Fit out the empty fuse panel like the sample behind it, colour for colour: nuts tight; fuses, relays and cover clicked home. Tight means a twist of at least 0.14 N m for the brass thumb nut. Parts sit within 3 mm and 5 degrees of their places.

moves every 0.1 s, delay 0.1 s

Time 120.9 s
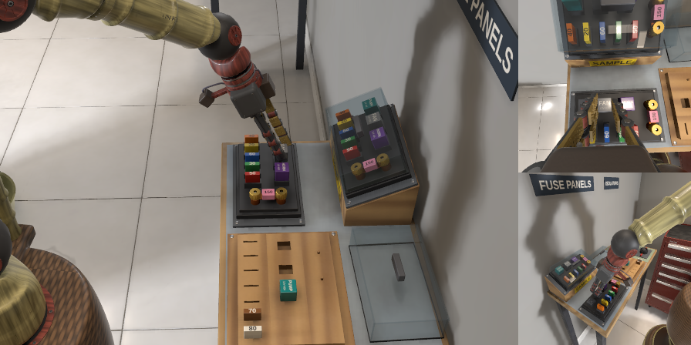C542 R509708503541591502503501400027e413592441

R499518500
R499521500
R499523500
R500525499
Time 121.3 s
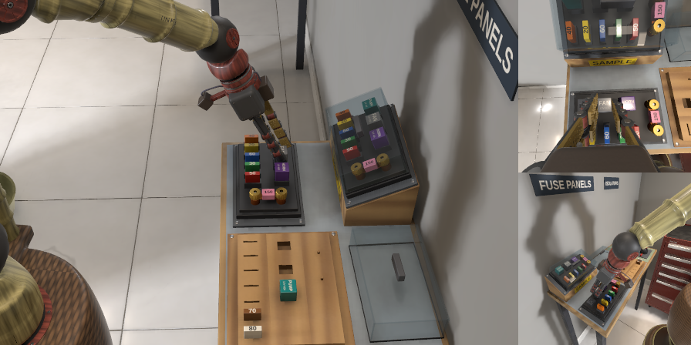C542 R509709503542591502503501400027e414593442

R499523499
hold
Re506512505
hold
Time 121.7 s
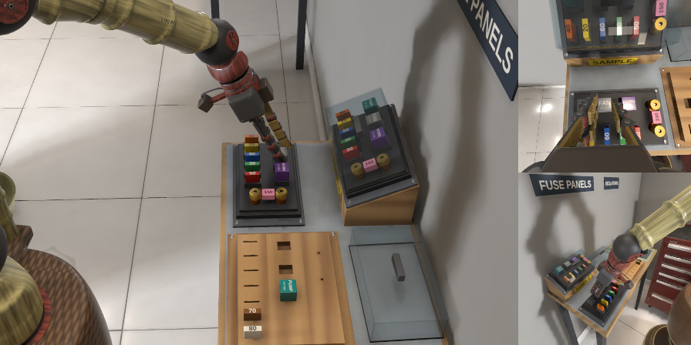C542 R509710503542591502503501400027e415593443

hold
R499511499
R499502500500500502510
R499499500500500502506
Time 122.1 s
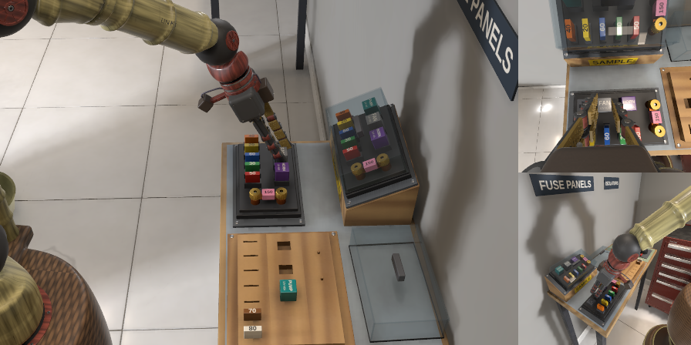C542 R509710503542591502503501400027e414594442

hold
hold
hold
hold
